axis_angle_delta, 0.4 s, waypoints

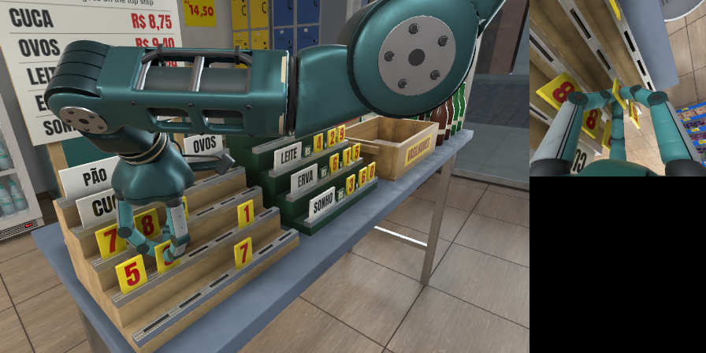R 466 183 96, 7 0 -100, -44 90 -3, 2, tips 0 -8 149, 11 6 151, -6 4 148. Camera 113 376 354, 60 -71 -38, -77 -63 -3

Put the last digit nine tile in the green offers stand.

position: 0.1 -0.1 1.7; gripper: 2.9; thumb: 0.0 2.2 -1.6; index: -3.5 -2.0 -3.2; middle: 2.9 -1.7 -2.7
